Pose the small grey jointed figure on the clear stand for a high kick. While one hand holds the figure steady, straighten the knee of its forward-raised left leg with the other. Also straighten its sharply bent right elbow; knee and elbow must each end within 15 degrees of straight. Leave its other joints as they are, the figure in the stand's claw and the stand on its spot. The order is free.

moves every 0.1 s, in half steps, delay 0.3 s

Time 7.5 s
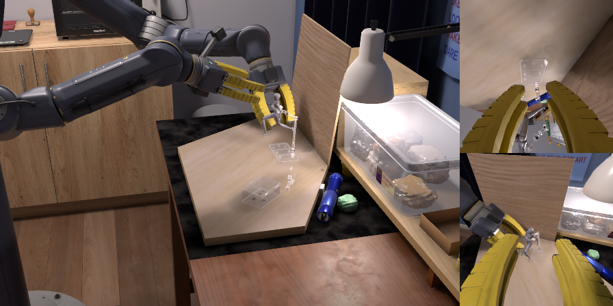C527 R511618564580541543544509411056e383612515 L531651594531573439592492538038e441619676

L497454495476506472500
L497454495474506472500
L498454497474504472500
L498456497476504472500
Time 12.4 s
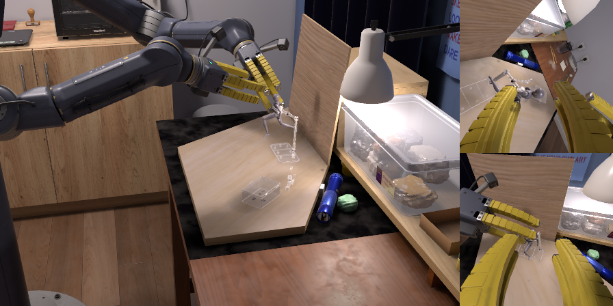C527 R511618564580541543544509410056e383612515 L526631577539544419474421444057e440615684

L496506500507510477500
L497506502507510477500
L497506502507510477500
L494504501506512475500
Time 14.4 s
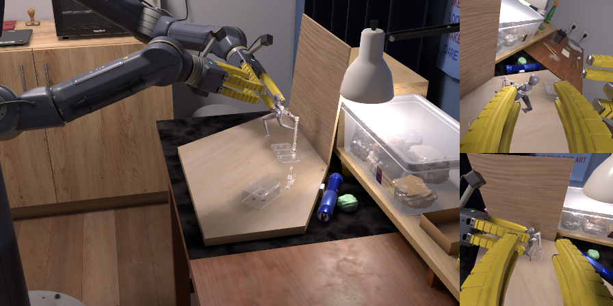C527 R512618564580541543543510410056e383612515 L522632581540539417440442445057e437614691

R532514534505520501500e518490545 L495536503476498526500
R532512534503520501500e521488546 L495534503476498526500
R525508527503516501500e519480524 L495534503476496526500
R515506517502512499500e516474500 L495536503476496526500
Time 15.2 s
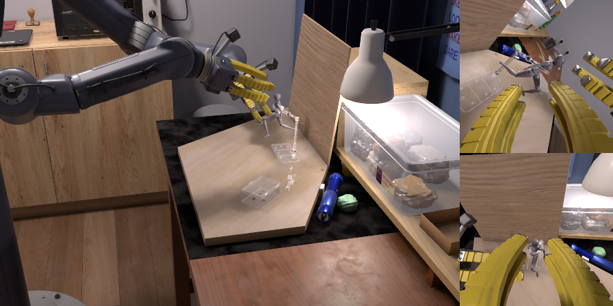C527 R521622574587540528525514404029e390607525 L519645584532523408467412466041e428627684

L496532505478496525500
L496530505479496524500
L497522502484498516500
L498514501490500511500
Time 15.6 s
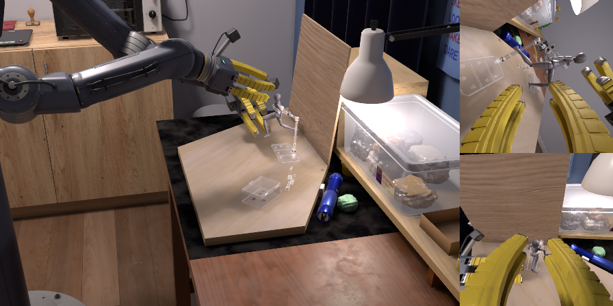C527 R521622574587540528525514404029e390607525 L518653585530512405488402484041e424633678

L500506500494500506500
L500502500
hold
hold
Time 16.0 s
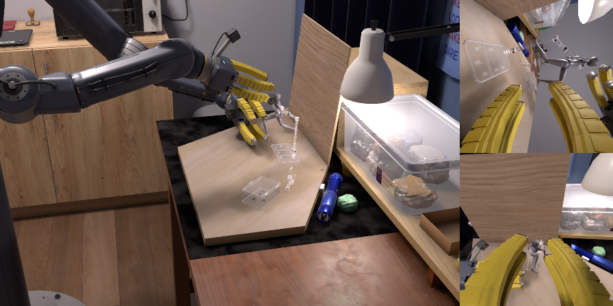C527 R521622574587540528525514404029e390607525 L518656585530506405498400493041e422635675

R509504504 L501502495
R517508506497498499500 L504502491501498502500
R528512511e521468520 L509504483502496503500
R535516512495498499500e529456525 L510502478500496504500
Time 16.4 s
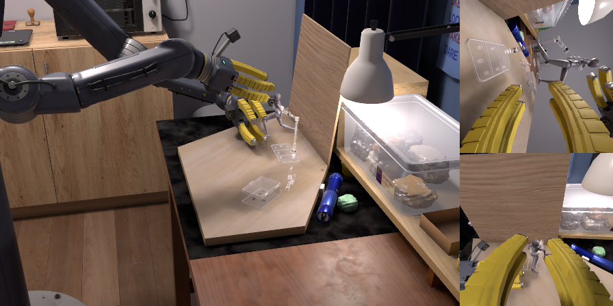C527 R521622574587540528525514404029e390606525 L518656585530506405498400493041e422636674

R535514512e528458532 L509502476500496504500
R528512509 L508502481500496504500
R517508506 L505502490
R511506503 L502502496
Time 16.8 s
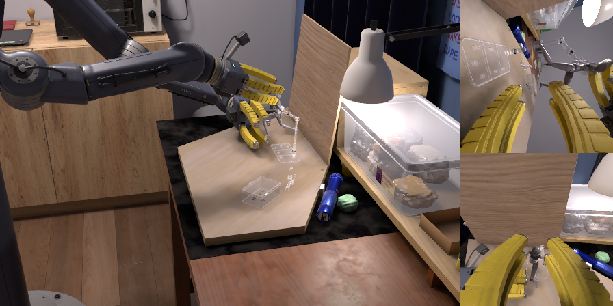C527 R529626577587540528526511404029e395598531 L520657580533508406501400492041e424636671

hold
R502500499
hold
R500500500500500500484
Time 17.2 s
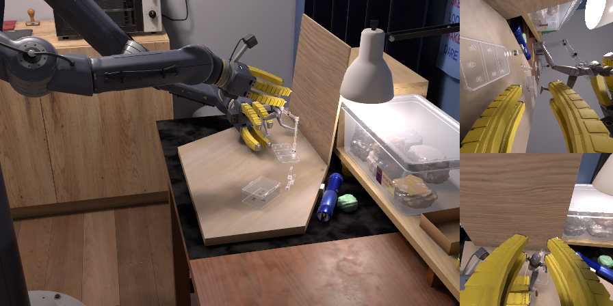C527 R531627578587540528526511404029e397595535 L520657579533508406502400492041e424636670

hold
R500500500
hold
hold
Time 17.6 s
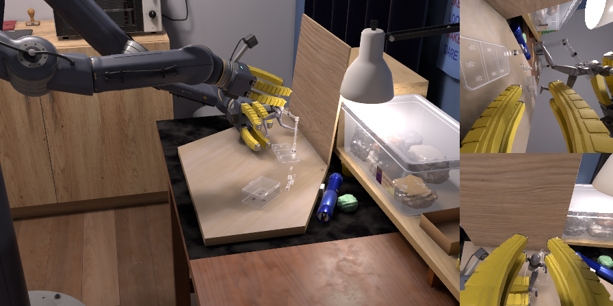C527 R531627577587540528526511404026e397595535 L520657579533508406502400492041e424636670

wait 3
L501502495501500502500
L503502486
L506502483501500502500
L504502484501502506500
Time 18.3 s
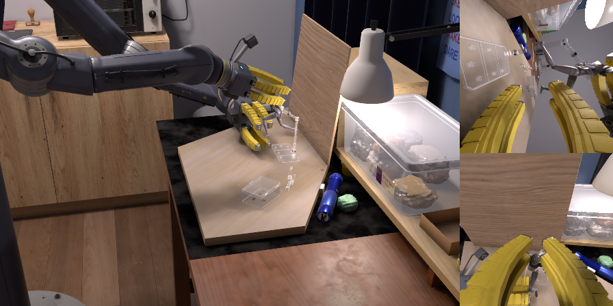C527 R531627577587540528526511404014e397595535 L520657579533508406503400492041e424636670

L499502491503504512500
L496502498503506521500
L494500501505508527500
L492500502504510530500
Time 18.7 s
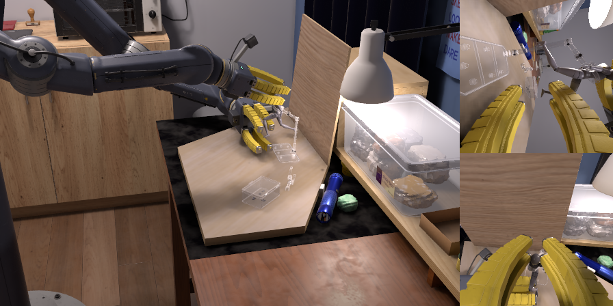C527 R531627577587540528526511404014e397595535 L521658576532510406506401491041e426634669

L488500503502510531500
L488498503502508531500
L487498501502506531500
L485496502502506531500e512486509
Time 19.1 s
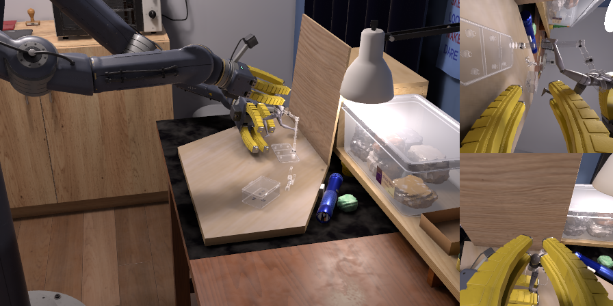C527 R531627577587540528526511404014e397595535 L519658576522519404528405488041e431629672

L485496502502506531500
L488494503502506531500
L488494503503504533500
L488494503503504533500
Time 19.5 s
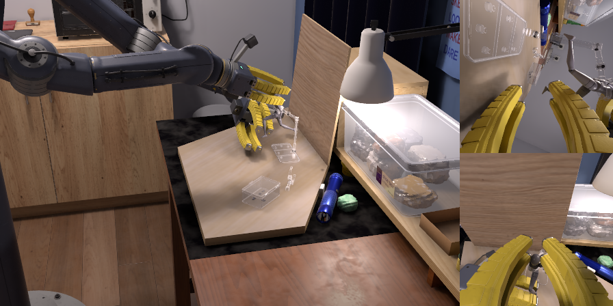C527 R531627577587540528526511404014e397595535 L516657576514524404546412485041e434626674

L486492504505504532500
R500500500500500500497 L488492503505504532500
L488490503505504532500
L490490503503504533500
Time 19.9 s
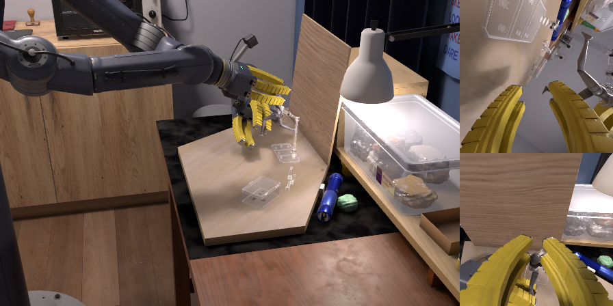C527 R531627577587540528526511404014e397595535 L514656577505528404565426482040e438621676

L490490503503502533500
R500500500500500500496 L491488501503502533500
R500500500500500500509 L491488501501500532500
R500500500500500500490 L492488502501500532500
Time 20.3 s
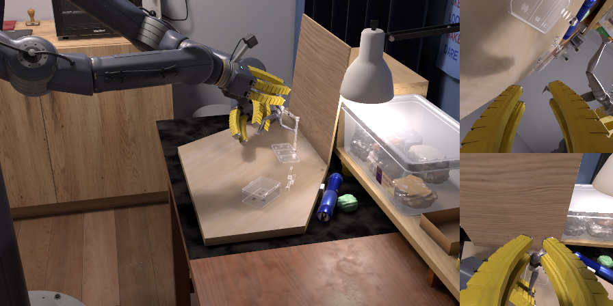C527 R531627577587540528526511404014e397595535 L511654578495531405582447478040e442617677

L493488504502500531500
R500500500500500500497 L495488503502500531500
L496486500500498531500
L496486500498498532500
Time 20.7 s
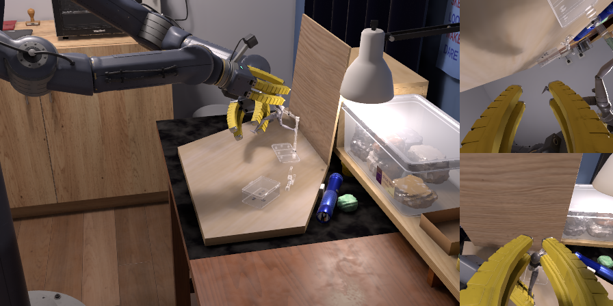C527 R531627577587540528526511404014e397595535 L509651578487531406592469477040e444614676

R500500500500500500496 L496486500498500532500
R500500500500500500509 L497488502500500531500
L498488501498500524500
L498492501499500517500
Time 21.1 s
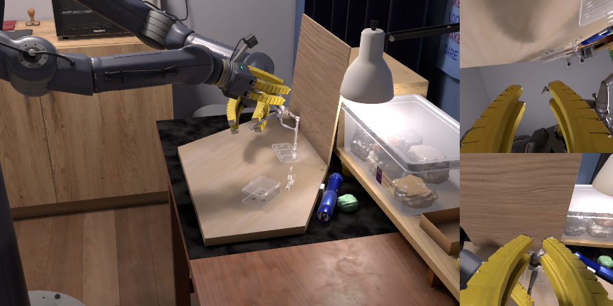C527 R531627577587540528526511404013e397595535 L508649578482527405597488478040e446613675

R500500500498500501490
R500500500500500500497 L500500500499500503500
R500500500500500500500
hold
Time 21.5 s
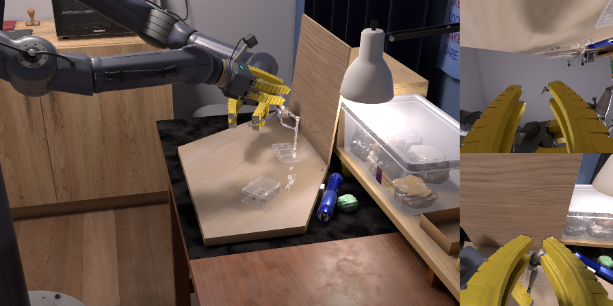C527 R531627577587540528526511404014e397595535 L508646578478523405598504478040e447612674

hold
hold
R500500500500500500493
R500500500500500500497
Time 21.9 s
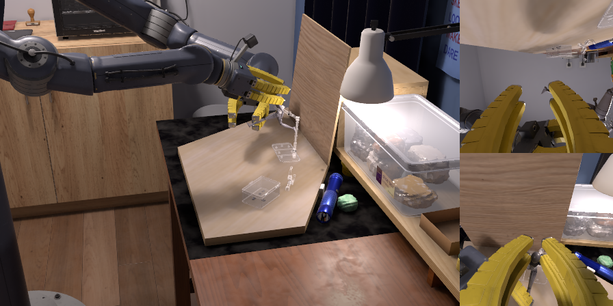C527 R531627577587540528526511404012e397595535 L508646578478523405598504478041e447612674

hold
R500500500500500500493
hold
R500500500500500500493
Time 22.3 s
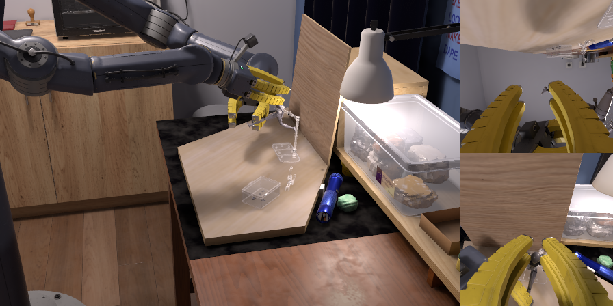C527 R531627577587540528526511404012e397595535 L508647578478523405598504478041e447612674

L500502500499498491500
R500500500500500500510 L500506500499496482500
L501508502498494473500
R500500500500500500490 L501508506497494472500
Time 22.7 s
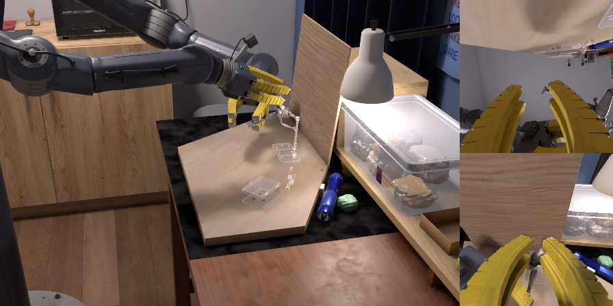C527 R531627577587540528526511404012e397595535 L508647578478523405598503478041e446612674

L501502521498496478500
L504490537
L503480552
L500470558
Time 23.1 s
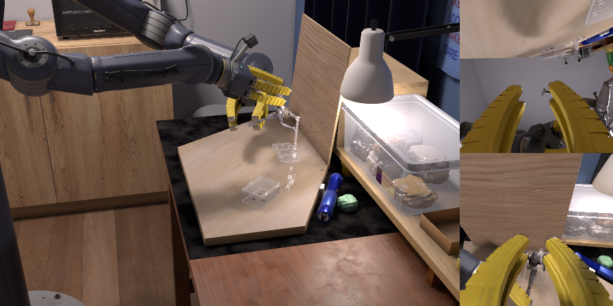C527 R531627577587540528526511404023e397595535 L508648580487525404597483482041e443615679

L495464557
L492460549499500498500e487484548
L493466535
L495478522
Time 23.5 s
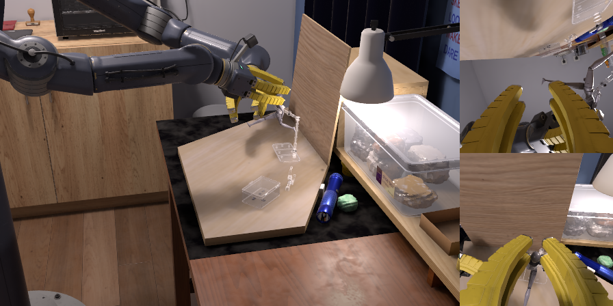C527 R531627577587540528526511404014e397595535 L508642592488525404597482483041e441610689

L497490511
hold
hold
hold
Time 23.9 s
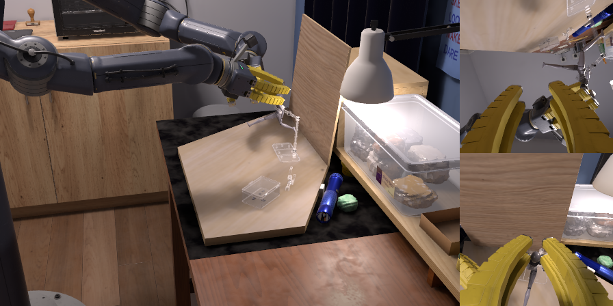C527 R531627577587540528526511404014e397595535 L507637597488525404597482483041e439608695

hold
R500500500500500500514
hold
hold
hold
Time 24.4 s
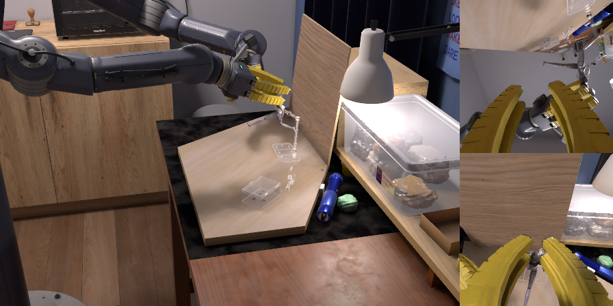C527 R531627577587540528526511404014e397595535 L507637597488525404597482483041e439608695

hold
hold
R497500499 L502502499503500501500
R492498498e497504483 L506506499507496503500
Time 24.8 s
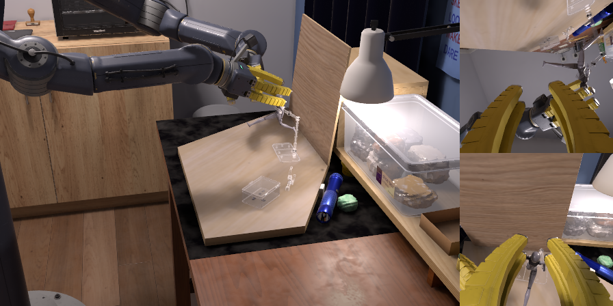C527 R531627577587540528526511404029e397595535 L507637597488525404597482483041e439608695

R484494493 L513512499510492505500
R475488489 L522518498517488509500
R469484488500498500500 L528524497524484509491
R467486485500494500500 L532526495527482510500
R467486480500492500526 L532528495528480511500
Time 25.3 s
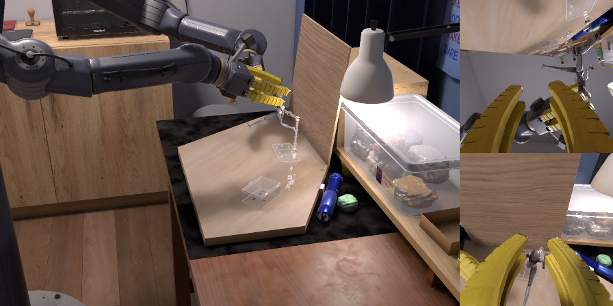C527 R528625576587540528526510404029e395598529 L510639597491532406598487487041e440607695

R467486476500488500500 L535528496528478511500
R466484471500484500500 L533528497528478509500
R465484470498484501500 L533526497528478509500
R465484470498484501500 L532526495527476510500
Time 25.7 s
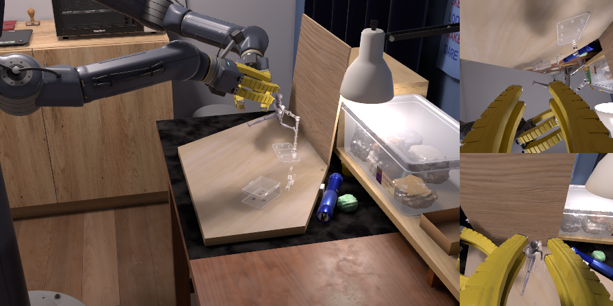C527 R521622573586540531530510405029e391601518 L515645596500548412600496497033e444603693

R468486475500486500500 L534528494526474508500
R478490478500490500500 L535528496525474506500
R486494488500492500500 L533526497525474506500
L531526498525474506500
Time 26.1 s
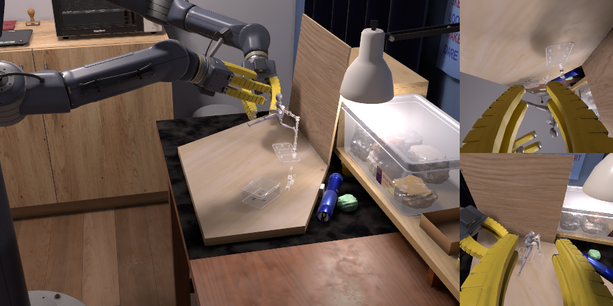C527 R514619566582541540539509409056e388599504 L523651595509564424599502514033e449599690

L530526496524476504500
R500500500 L524520497518480503500
L516512500513484502500
L509506499
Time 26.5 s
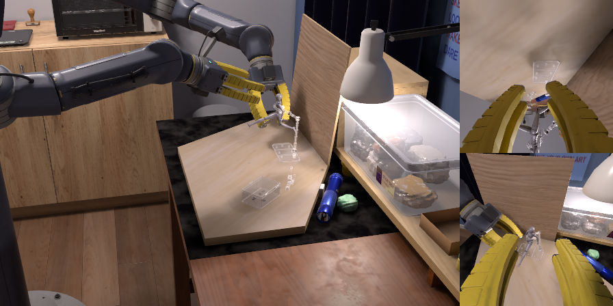C527 R511618564580541543543509410056e387598501 L530656594519577439595502532033e453596683

hold
hold
L500500500
hold
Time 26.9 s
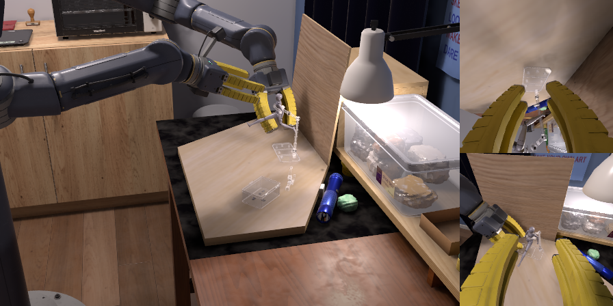C527 R511618564580541543544509410056e387598500 L533659594523582447591501541033e455596681

L502504496
L504508491500504500500
L507516484503508501500
L511524479503510501500
L510526478502510499500
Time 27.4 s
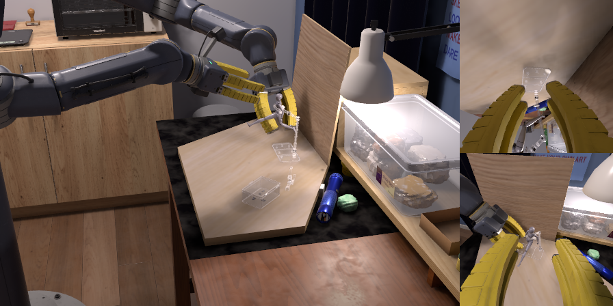C527 R511618564580541543544509410056e387598500 L533659593523582447592501540033e455596679

L507524484500508500500
L505518492500504500500
L503514498
L500512500
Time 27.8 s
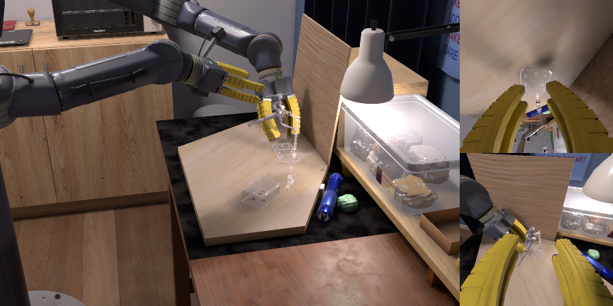C527 R511618564580541543543509410056e387598500 L535664589519582446594500533033e457598671

L500510500
hold
hold
L502506503500496500500
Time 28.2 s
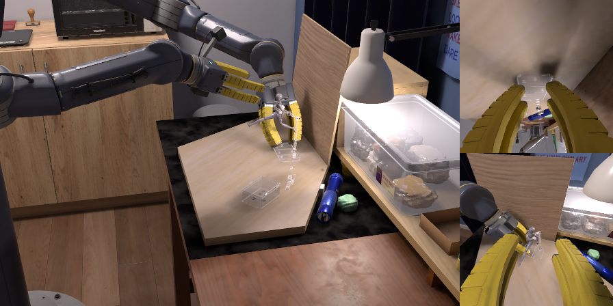C527 R511618564580541543544509410056e387598500 L535667588518582446595500532033e456599670

L507506508500490500500
L511506510500484500500
L513506513500482500500
L514506515502480499500
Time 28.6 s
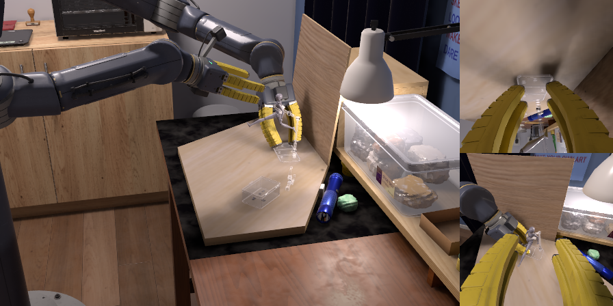C527 R511618564580541543544509410056e387598500 L536667589520582447593500535033e456599670

L514506515502480499500
L513506513500480500500
L513506513500480500500
L512506512500482500500
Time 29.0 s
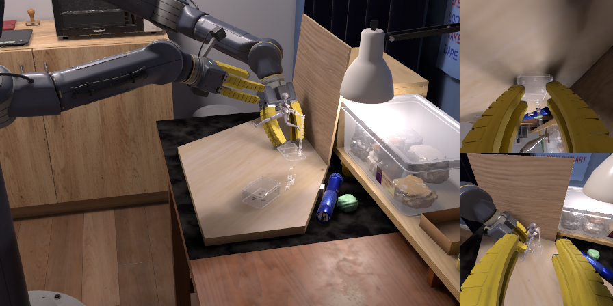C527 R511618564580541543544509410056e387598500 L539667591527582450589500547033e456599672

L509506511500488500500
L505506509500492500500
hold
hold
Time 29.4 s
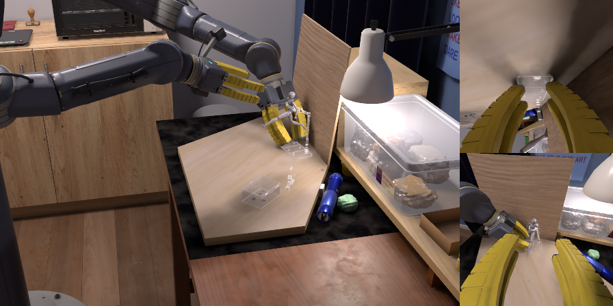C527 R511618564580541543544509410056e387598500 L541667594533582453581500558032e455600673

L498500501
L498494501
L497484502
L492474502499500498500
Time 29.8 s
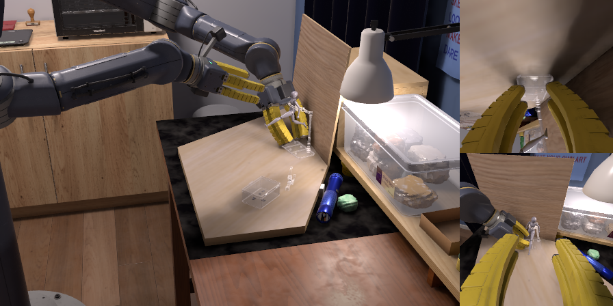C527 R511618564580541543544509410056e387598500 L541667594534582454580500559032e455600673

L483466510494500494500
L473460516488500491527
L463452524481500488500
L455446527479502485500
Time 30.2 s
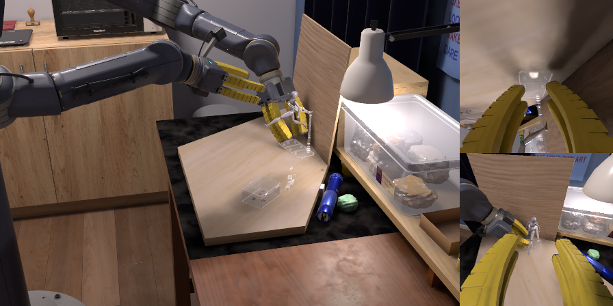C527 R511618564580541543544509410056e387598500 L539662595535581453580500560033e454598678

L454442528479502485500
L457444526480502486500e451508574
L467460520482502490500e457516549
L479476512489500493500e471514529
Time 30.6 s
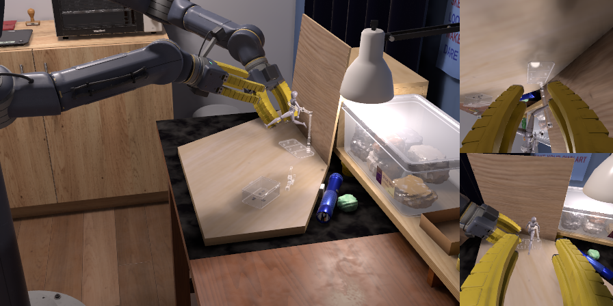C527 R511618564580541543544509411056e387598500 L531651600543570443580499560054e446597696

L491488505493500497500
hold
L500500500
hold
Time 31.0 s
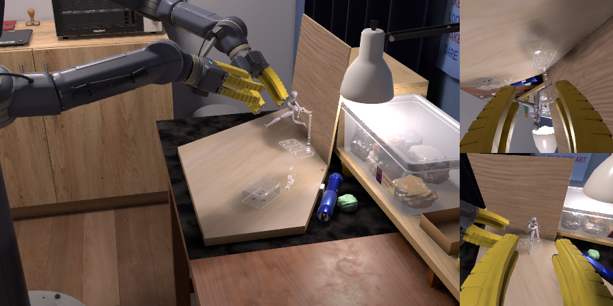C527 R511618564580541543544509410056e387598500 L526644603547562437580500560060e440599704

hold
hold
hold
hold
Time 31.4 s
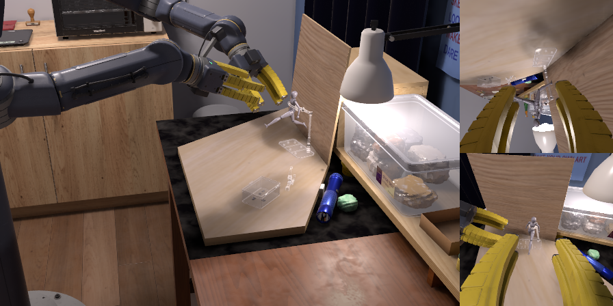C527 R511618564580541543544509410056e387598500 L526644603547562437580500559060e440599704

hold
hold
hold
hold
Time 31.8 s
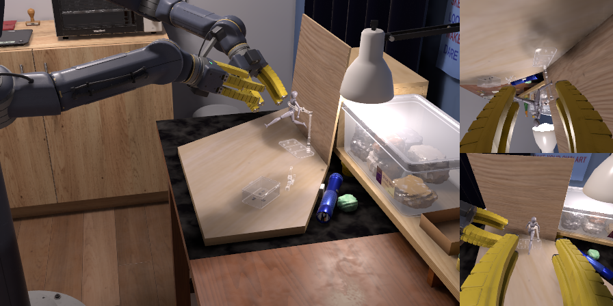C527 R511618564580541543544509410056e387598500 L526644603547562437581500559060e440599704

hold
hold
hold
hold
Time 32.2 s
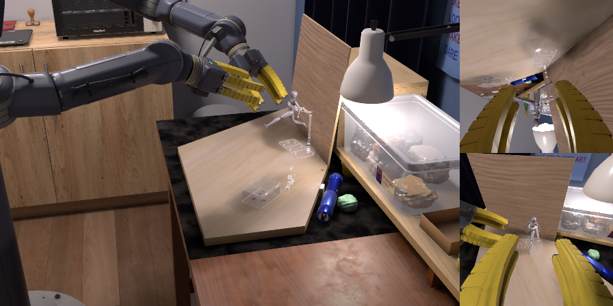C527 R511618564580541543544509410056e387598500 L526644603547562437581500559060e440599704

done
